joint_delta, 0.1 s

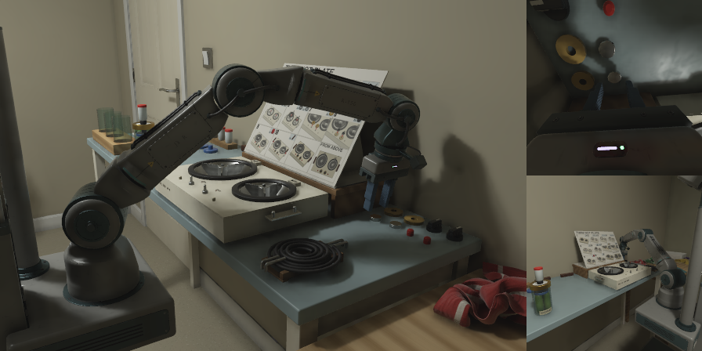R joints 20 44 0 61 10 79 -115, 655 -187 40, -2 18 -98, -100 -3 1, 41. Torso joints 379. Base. Camera -83 -899 412, 49 82 -29, 86 -51 0

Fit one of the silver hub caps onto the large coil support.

R500503500505500492499500 B500500500
